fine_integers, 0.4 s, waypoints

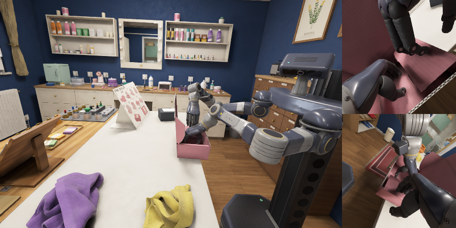R 515 -107 885, 0 1 -100, 8 100 1, 45, tips 15 7 124, 20 63 122, 4 70 124, -12 72 121, -27 74 109. L 541 10 817, 0 -1 -100, -98 22 0, 36, tips 14 -22 124, 21 -73 125, 4 -73 125, -12 -73 122, -27 -75 109. Base. Camera 667 796 1251, 0 -95 -32, -100 -1 5
51502,-10678,88546,1235,31362,219,4467,1522,700,12421,2038,6337,12248,409,6995,12393,-1210,7200,12143,-2743,7437,10942,54075,961,81723,19618,-24513,91,3620,1435,-2165,12389,2133,-7317,12523,431,-7254,12509,-1228,-7262,12195,-2720,-7493,10917,0,0,0

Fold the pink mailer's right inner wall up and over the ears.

51709,-9622,84474,1479,31369,209,3358,1521,2111,12425,2121,6768,12457,382,6896,12560,-1209,6686,12143,-2737,6852,10939,54012,1071,80883,19522,-24540,-199,3670,1176,-2313,12450,2092,-7566,12539,446,-7258,12536,-1230,-7258,12198,-2710,-7460,10909,5,-8,-8
